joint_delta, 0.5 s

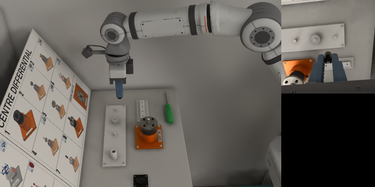R joints 12 34 69 0 77 -14, 670 -132 108, 1 0 -100, 2 -100 0, 14. Torso joints 250. Base. Camera 595 675 794, 1 -76 -65, -100 0 -2

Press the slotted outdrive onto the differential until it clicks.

R443382656500465556487 B500500500
